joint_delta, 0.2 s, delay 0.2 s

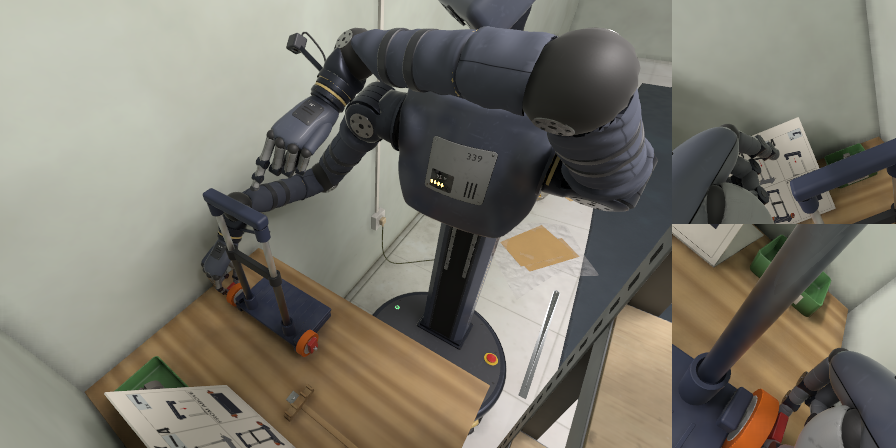R joints -10 35 20 111 41 -71 -5, 442 -431 794, -1 0 -100, 100 2 -1, 9, tips 16 30 124, 16 62 125, 7 45 63, -10 42 56, -22 41 51. L joints 133 -9 -86 98 80 -84 121, 379 -216 1202, 19 -30 -93, -98 -6 -18, 72, tips 15 12 123, 15 -106 124, 6 -44 74, -10 -40 66, -21 -40 59. Torso joints 676. Base. Camera 715 182 1545, -56 -47 -68, -60 80 -6

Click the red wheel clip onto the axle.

R499503507490506504495491t503531486i506469485m500500500r500500500l500500500 L499498501497500499498499t500500500i500500500m500500500r500500500l500500500
